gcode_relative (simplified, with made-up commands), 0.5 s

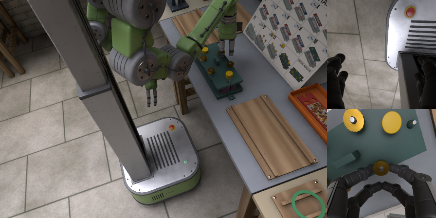R 414 -25 880, 0 -1 -100, 44 90 0, 22, tips 17 -19 146, 18 19 146, -18 7 143, -18 -5 143. L 66 215 525, -24 12 -96, -2 -99 -12, 126, tips 18 74 147, 18 -74 147, -18 -74 147, -18 74 147. Base. Camera 21 -769 1601, 7 62 -78, 94 -30 -15

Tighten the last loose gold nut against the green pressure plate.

T1 G91 G1 X-0.5 Y-2.0 Z0.1 A0.1 B-0.1 C-5.1 S20.5
T1 M100 (thumb) -0.8 -13.7 5.5
T1 M100 (index) 0.0 17.4 6.7
T1 M100 (middle) 0.0 7.4 3.3
T1 M100 (ring) 0.0 -6.2 3.4
T2 G91 G1 X0.3 Y0.0 Z0.0
